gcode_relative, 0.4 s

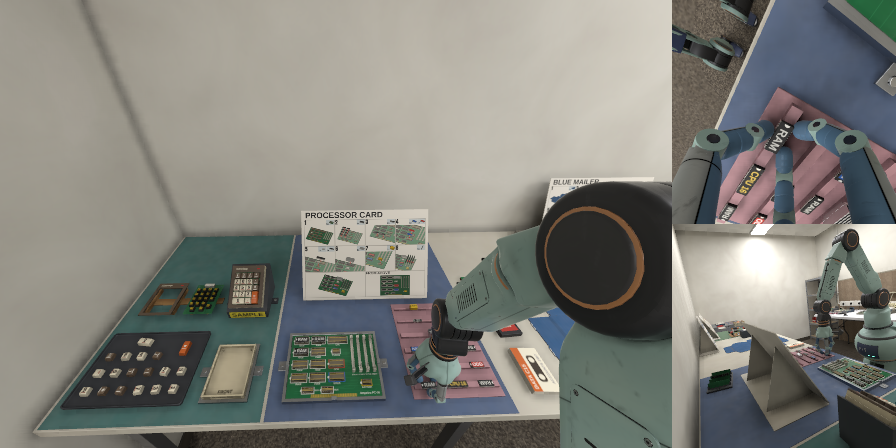R 344 -30 21, -1 1 -100, 100 0 -1, 23, tips 0 -20 146, 16 10 146, -17 10 146. Base. Camera 63 207 690, 83 -3 -56, -4 -100 0

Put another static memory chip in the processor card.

G91 G1 X6.1 Y15.7 Z33.2 A0.0 B0.0 C0.0 S20.3
